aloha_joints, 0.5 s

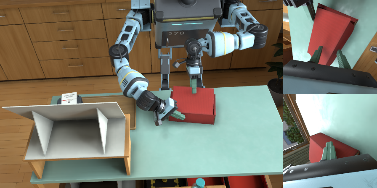R joints 115 25 -90 55 136 -63 13, 668 -73 54, 0 79 -62, 2 -61 -79, 0. L joints 130 12 -91 98 73 -88 -3, 546 -9 116, 41 1 -91, -91 -1 -41, 48. Torso joints 327. Base. Camera 1599 -211 1184, -70 -3 -72, 1 100 -6
[2.277, 0.211, -1.594, 1.706, 1.280, -1.539, -0.051, 0.43, 2.004, 0.432, -1.564, 0.952, 2.378, -1.096, 0.234, 0.00, 0.327, 0.000, 0.000, 0.000]

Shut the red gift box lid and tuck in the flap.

[2.244, 0.197, -1.580, 1.628, 1.437, -1.551, -0.118, 0.58, 2.008, 0.398, -1.556, 0.884, 2.387, -1.142, 0.209, 0.00, 0.325, 0.000, 0.000, 0.000]
